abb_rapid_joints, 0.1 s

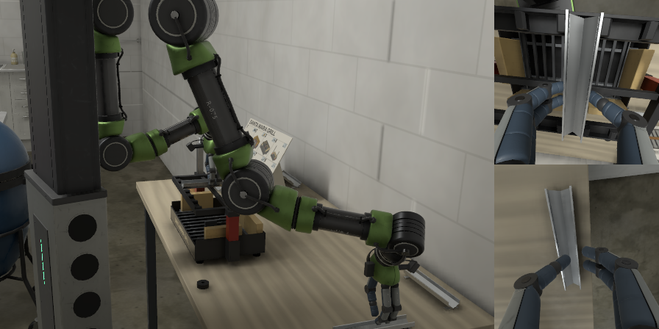R joints 44 16 67 35 -102 64, 441 -481 63, -1 0 -100, -27 -96 0, 17, tips 0 -18 146, 12 16 146, -12 17 146. L joints -5 -7 117 -35 -100 -111, 424 245 194, -2 -7 -100, 27 96 -8, 31, tips 0 24 144, 12 -24 146, -12 -24 146. Torso joints 794. Base. Camera -461 -1259 728, 54 80 -26, 83 -56 2
T_ROB_R: MoveAbsJ [43.7,15.8,67.4,35.1,-102.3,63.6], vmax, fine, tool0;
T_ROB_R: g_MoveTo 17.0;
T_ROB_R: Set_thumb [0.0,-17.6,145.8];
T_ROB_R: Set_index [11.5,16.3,146.3];
T_ROB_R: Set_middle [-11.5,16.5,146.2];
T_ROB_L: MoveAbsJ [-4.6,-6.6,116.8,-35.4,-99.9,-110.9], vmax, fine, tool0;
T_ROB_L: g_MoveTo 31.1;
T_ROB_L: Set_thumb [0.0,24.0,144.1];
T_ROB_L: Set_index [11.5,-24.3,145.9];
T_ROB_L: Set_middle [-11.5,-24.3,146.1];
Set_torso [794.5];
Set_base [0.0,0.0,0.0];

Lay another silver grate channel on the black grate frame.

T_ROB_R: MoveAbsJ [43.6,16.1,65.7,35.0,-101.1,62.8], vmax, fine, tool0;
T_ROB_R: g_MoveTo 17.4;
T_ROB_R: Set_index [11.5,16.7,146.4];
T_ROB_R: Set_middle [-11.5,16.8,146.3];
T_ROB_L: MoveAbsJ [-4.5,-6.6,116.8,-35.4,-99.9,-110.9], vmax, fine, tool0;
T_ROB_L: g_MoveTo 16.5;
T_ROB_L: Set_thumb [0.0,-6.5,130.1];
T_ROB_L: Set_index [11.5,4.1,133.3];
T_ROB_L: Set_middle [-11.5,5.3,133.4];
Set_base [-0.1,0.0,0.0];
